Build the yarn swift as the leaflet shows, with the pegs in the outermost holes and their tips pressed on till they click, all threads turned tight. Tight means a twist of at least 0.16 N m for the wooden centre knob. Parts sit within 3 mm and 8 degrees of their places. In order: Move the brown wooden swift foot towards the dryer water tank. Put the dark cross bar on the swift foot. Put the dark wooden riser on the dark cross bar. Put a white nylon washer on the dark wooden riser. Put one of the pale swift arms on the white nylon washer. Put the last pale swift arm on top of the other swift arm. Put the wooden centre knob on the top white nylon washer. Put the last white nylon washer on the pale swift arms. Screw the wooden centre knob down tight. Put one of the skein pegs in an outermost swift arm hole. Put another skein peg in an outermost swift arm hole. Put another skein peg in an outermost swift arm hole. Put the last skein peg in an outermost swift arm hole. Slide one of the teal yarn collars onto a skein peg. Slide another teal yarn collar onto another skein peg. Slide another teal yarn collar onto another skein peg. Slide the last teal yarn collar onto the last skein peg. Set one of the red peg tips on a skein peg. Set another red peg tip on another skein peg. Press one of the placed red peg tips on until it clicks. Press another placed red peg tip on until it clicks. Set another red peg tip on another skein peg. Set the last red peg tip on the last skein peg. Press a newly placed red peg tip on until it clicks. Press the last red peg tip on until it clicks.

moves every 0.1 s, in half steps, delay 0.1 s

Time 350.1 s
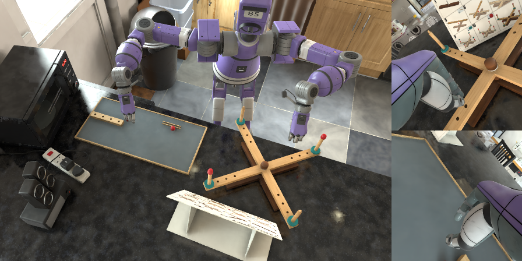C555 R424816487499600500519501402017t515524624i515569625m506544574r490540566e440759579 L604789440500600501515499599000t514462624i518451625m507456572r490460564e668747509

R454530546
R469520529
R486510515
hold
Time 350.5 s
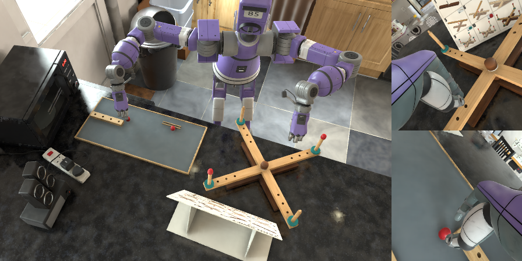C555 R415822496499600500519501402017t515524624i515569625m506544574r490540566e441760583 L604789440500600501515499599000t514462624i518451625m507456572r490460564e668747509

R500500500
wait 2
R500512500
R500532500
R500540500499500498500
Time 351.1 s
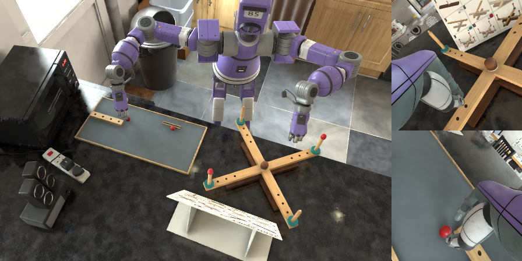C555 R415823496499600501519501402017t515524624i515569625m506544574r490540566e441760583 L604789440500600501515499599000t514462624i518451625m507456572r490460564e668747509

R500536500e497512492 Lt501497498
R500522500e499512498
hold
Lt501495499i501500500m500500498r500500499
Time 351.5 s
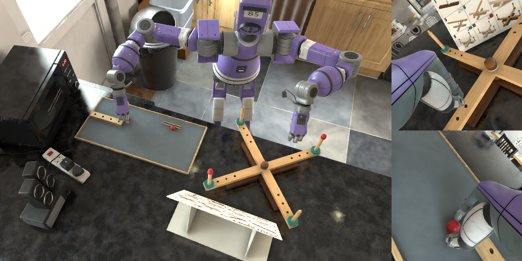C555 R415831496500600500519500402017t515524624i515569625m506544574r490540566e440763582 L604789440500600501515499599000t514462624i518451625m507456572r490460564e668747509

R500502500t500501500i500499500 Lr500499498
Rt500506500i500495500 Lm500500497
Lr500499498
Rt500505500i500494500 Li500499500
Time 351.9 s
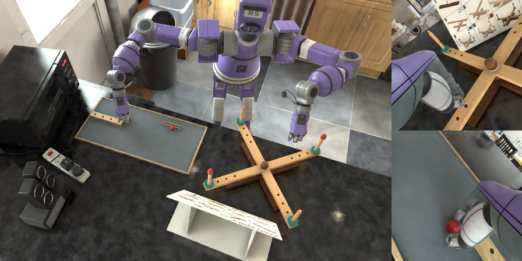C555 R415831496500600500519500402016t515525624i515569625m506544574r490540566e440763582 L604789440500600501515499599000t514462624i519451625m507456570r490459562e668747509

Rt500504500i501494500 Lr500500499
Rt500504500i501494500
Rt500502499i501496499 Li500499500
Rt500507498i501491497m500500498r500500498 Lt501496499
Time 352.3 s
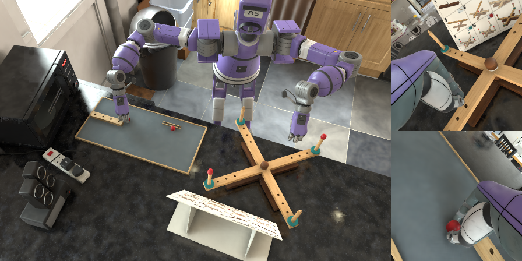C555 R415830496500600500519500402009t515530625i515564626m506544574r490540566e440763582 L604789440500600501515499599000t514462624i519451625m507456569r490459561e668747509

Rt501512496i502486495m500500497r500500497 Lt501496498r500500501
Rt501514495i502486495 Li500498500
Rt501515496i502486496m500500497r500500497
Rm500500497r500500497 Li500499500r500500499
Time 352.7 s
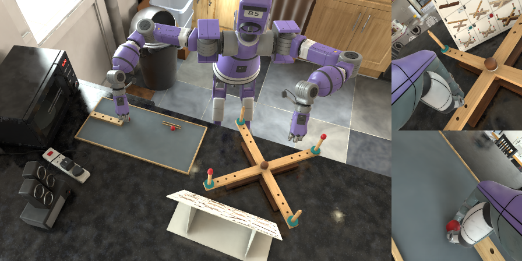C555 R415831496500600500519500402007t515531624i516562625m507544572r490540564e440763582 L604789440500600501515499599000t514462624i519451625m507456569r490459561e668747509

Rt501514496m500500497
Rm500500497r500500497
R500476500
R500440500m500500497r500501497
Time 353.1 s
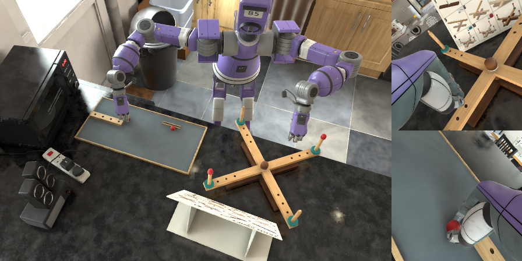C555 R415831496500600500519500402007t515531624i515562626m507544568r490540560e440763582 L604789440500600501515499599000t514462623i519451625m507456569r490459561e668747509

R500440500 Li500498500m500500499
R500472500m500500497r500501498 Lt500496499i500498500
Li500498500
R499500498m500501498r500501499 Li500498500
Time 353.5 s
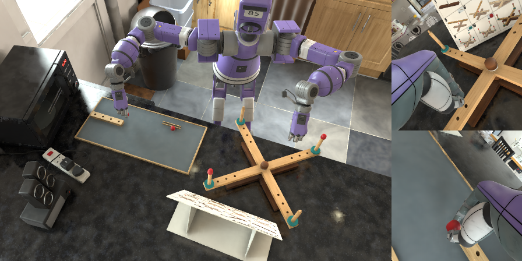C555 R415821496499600500519500402007t515532624i515563626m507544565r490541557e441761584 L604788440500600501515499599000t514462623i519451625m507456568r490459561e668747509

Li500498500
Li500498500 B500501496
Li500498500 B500505484
Li500498500 B501510468
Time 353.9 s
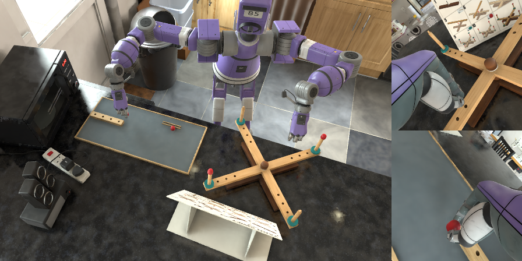C555 R415821497500600500519500402007t515532624i515563626m507545563r490542556e441761584 L604789440500600501515499599000t514462624i519451625m507456568r490459561e668747509

Li500498500 B501514454
Li500498500 B501517443
Li500498500 B501519435
R500500500 Li500498500 B502521431
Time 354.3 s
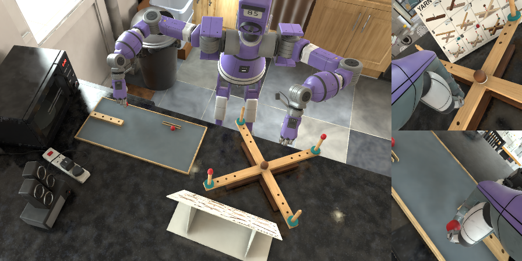C555 R412821516500600500506500400007t515532624i515563626m507545563r490542556e449761600 L592789435500600501528499596000t514462624i519451625m507456568r490459561e664747496

Li500498500 B502521431
Li500498500 B502519435
Li500498500 B501516443
Li500498500 B501513455
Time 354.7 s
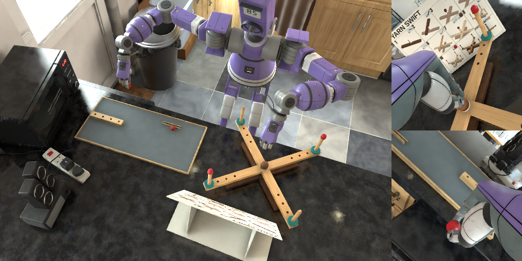C555 R413821548500600500485500401007t515532624i515563626m507545563r490542556e466761622 L572789431501600501547499588000t514462624i519451625m507456568r490459561e655747475

Li500498500 B501509469
Li500498500 B500505485
Li500498500 B500503491
Li500498500 B499504485
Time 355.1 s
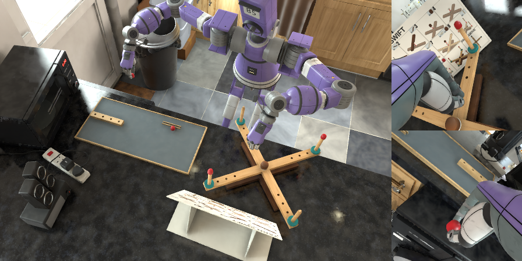C555 R415821563500600500475500403007t515532624i515563626m507545563r490542556e476761631 L561789431501600501556499583000t514462624i519451625m507456568r490459561e649747466

Li500498500 B499508469
Li500498500 B498513454
Li500498500 B498517443
Li500498500 B498519436
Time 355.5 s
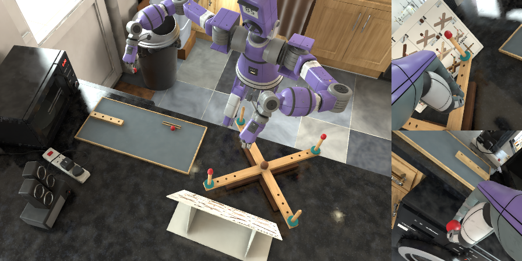C555 R418821577500600500466500406007t515532624i515563626m507545563r490542556e485761639 L552789433501600501563499578000t514462624i519451625m507456568r490459561e643747460

Li500498500 B498520431
Li500498500 B498520431
Li500498500 B499519436
Li500498500 B499517443
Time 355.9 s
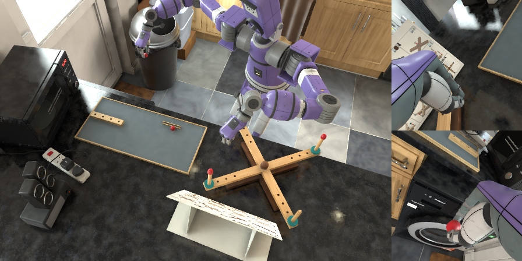C555 R429821604500600500450500413007t515532624i515563626m507545563r490542556e509761655 L535789437501600501576499565000t514462624i519451625m507456568r490459561e627747446

Li500498500 B498513453
B499509466
B499505481
Lt501497499
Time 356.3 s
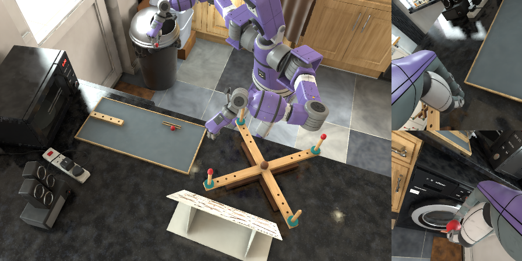C555 R444820625500600500437500423007t515532624i515563626m507545563r490542556e529761662 L521789444501600501586499552000t514462624i519451625m507456568r490459561e614747439

R499500498502500499500
hold
hold
hold
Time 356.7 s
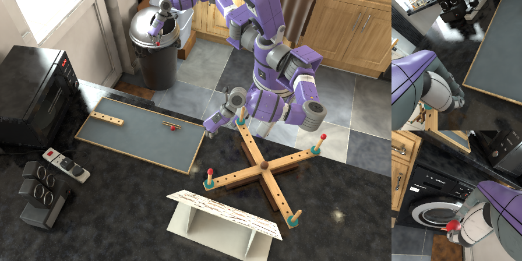C555 R445821628500600501435501424007t515532624i515563626m507545563r490542556e530761663 L519789445501600501587499550000t514462624i519451625m507456568r490459561e613747439

L490506507500506500500
L478516518500512500500t500501499i500494501m500500501r500500501
L462528533500520500500t500510500i499484502m500500504r500501503
L449538542500528500500t500517500i498475503m499500506r500501505
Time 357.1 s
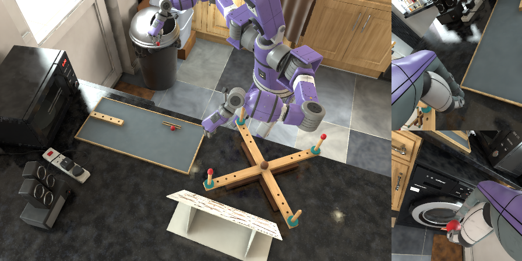C555 R445821628500600501435501424007t515532624i515563626m507545563r490542556e530761663 L517790447501600501589499546000t514463623i519451625m507456568r490459561e611748439

L442542547501530502500i497476501
L437544550500532503500i498489499e447516509
L437544550500534503500t501502500i499499498m500500501r500500501
L439546552500536500500
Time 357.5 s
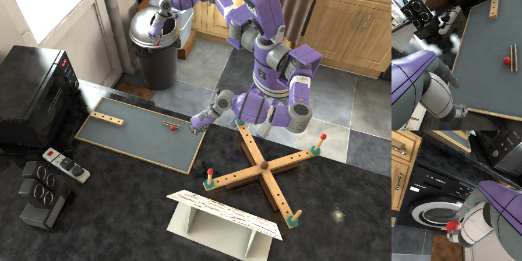C555 R445821628500600501435501424007t515532624i515563626m507545563r490542556e530761663 L504799457501600500597499525022t514478623i516426627m506456574r490460565e600752440

L439546552501534502500t501498501i499501500
L437546553500534503500i499500500
L436546551500534503500
L437544550501534502500t500499500e436528534
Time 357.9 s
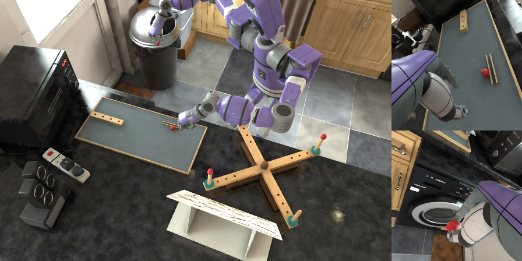C555 R445821628500600501435501424007t515532624i515563626m507545563r490542556e530761663 L491809469501600500600499498020t515478624i516428626m506456574r490460566e586758444

L442544549501532502500
L447540546500530503500
L459532535498522501500
L472518520498514501500
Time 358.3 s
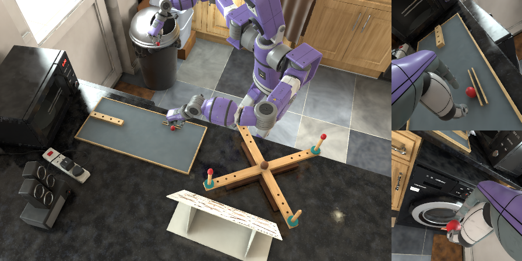C555 R445821628500600501435501424007t515532624i515563626m507545563r490542556e530760663 L478819479500600500596500473019t515477624i515428626m506456574r490460566e572765452

L487508509501508502500
Lt500499500
hold
hold
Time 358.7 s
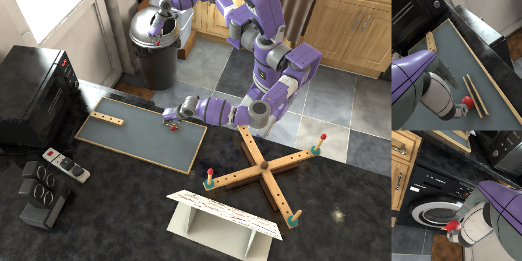C555 R445821628500600501435501424007t515532624i515563626m507545563r490542556e530760663 L474822482500600501594500467019t515477624i515428626m506456574r490460566e568768456

hold
hold
L500500497
hold
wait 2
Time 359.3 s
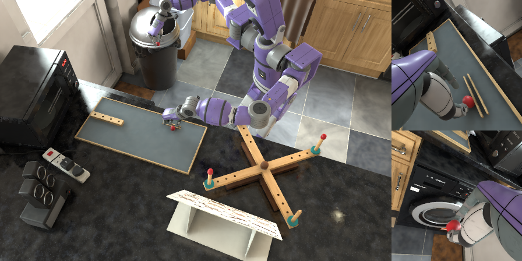C555 R445821628500600501435501424007t515532624i515563626m507545563r490542556e530760663 L474821482500600501594500467018t515476624i515428626m506456574r490460566e568768455

L500516500
L500530500
L500530500
L500526500
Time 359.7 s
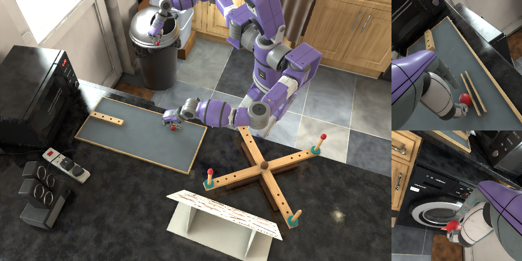C555 R445821628500600501435501424007t515532624i515563626m507545563r490542556e530760663 L474825482500600501594500467018t515476624i515428626m506456574r490460566e568770456

L500524500
L500520500
Rt502513496m500500499r500501499 L500512500
hold
